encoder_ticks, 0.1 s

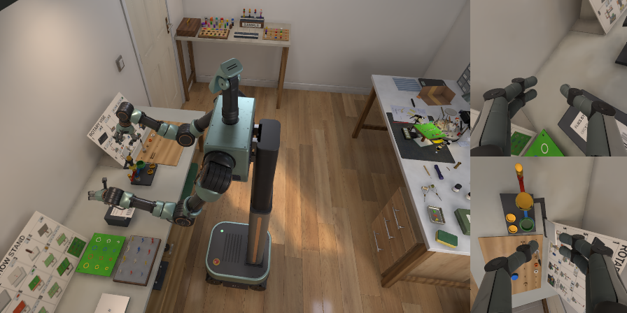R joints 44 -13 78 -12 -106 -2, 655 -141 273, 28 0 -96, 96 9 28, 32, tips 0 -25 146, 12 24 146, -12 24 146. L joints 23 0 86 25 -61 24, 695 158 199, 71 -36 -60, -68 -56 -47, 36, tips 0 27 145, 12 -26 147, -12 -26 147. Torso joints 855. Base. Camera -84 852 1384, 9 -66 -75, -99 -13 0
2550,1900,2939,1912,839,2022,32,0,-25,146,12,24,146,-12,24,146,2306,2051,3024,2328,1352,2323,36,0,27,145,12,-26,147,-12,-26,147,855,0,0,2048

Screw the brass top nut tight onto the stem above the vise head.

2537,1889,2971,1900,826,2017,32,0,-25,146,12,24,146,-12,24,146,2291,2057,3052,2332,1346,2326,36,0,27,145,12,-25,147,-12,-27,146,855,24,-15,2050
